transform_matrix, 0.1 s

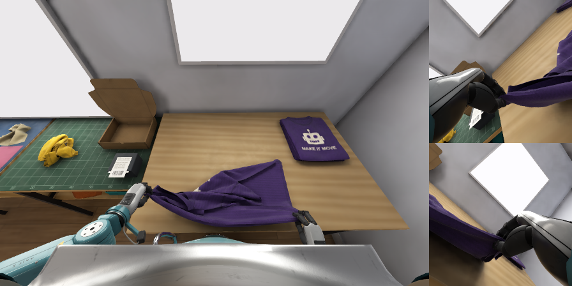R 224 -307 95, 71 -2 -70, 70 -3 71, 0, tips 16 41 123, 21 56 125, 4 56 125. L 297 258 123, 29 -1 -96, -96 5 -29, 0, tips 11 -43 123, 21 -55 125, 5 -57 125. Base. Head 0 52. Camera 115 0 689, 62 0 -79, 0 -100 0
right matrix: 0.034 0.701 0.712 0.224 0.999 -0.025 -0.023 -0.307 0.002 0.712 -0.702 0.095; gripper: 0.000; thumb: 0.016 0.041 0.123; index: 0.021 0.056 0.125; middle: 0.004 0.056 0.125
left matrix: -0.047 -0.956 0.289 0.297 -0.999 0.045 -0.014 0.258 0.000 -0.289 -0.957 0.123; gripper: 0.000; thumb: 0.011 -0.043 0.123; index: 0.021 -0.055 0.125; middle: 0.005 -0.057 0.125
base: 0.000 0.000 0.000
head: 0.000 0.908

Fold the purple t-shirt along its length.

right matrix: 0.017 0.750 0.662 0.244 1.000 -0.013 -0.011 -0.311 0.000 0.662 -0.750 0.107; thumb: 0.020 0.076 0.103; index: 0.019 0.030 0.112; middle: 0.005 0.044 0.118
left matrix: -0.039 -0.949 0.314 0.302 -0.999 0.037 -0.011 0.260 -0.001 -0.314 -0.949 0.127; thumb: 0.020 -0.078 0.102; index: 0.019 -0.031 0.112; middle: 0.005 -0.044 0.118
